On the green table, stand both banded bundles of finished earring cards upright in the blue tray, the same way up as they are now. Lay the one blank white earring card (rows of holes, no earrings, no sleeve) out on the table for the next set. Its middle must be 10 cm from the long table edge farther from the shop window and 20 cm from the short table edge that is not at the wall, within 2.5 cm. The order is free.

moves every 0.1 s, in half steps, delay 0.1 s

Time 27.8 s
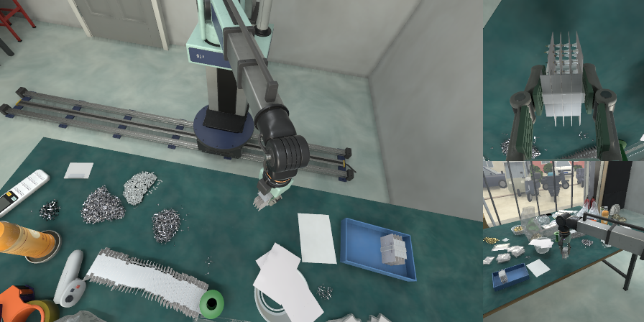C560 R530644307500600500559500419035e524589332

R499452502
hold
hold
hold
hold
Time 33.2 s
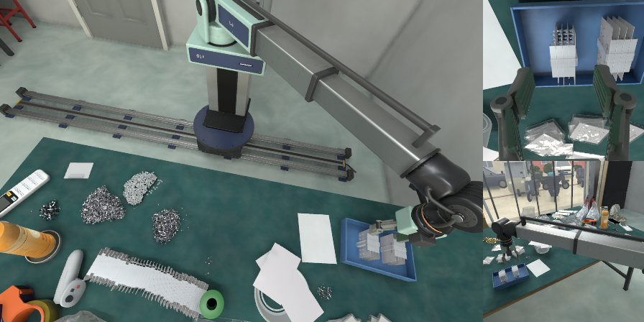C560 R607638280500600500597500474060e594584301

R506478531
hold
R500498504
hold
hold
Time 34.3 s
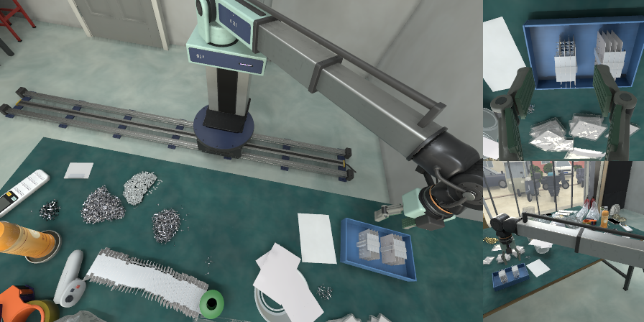C560 R608633286500600500597500474060e595579307

done
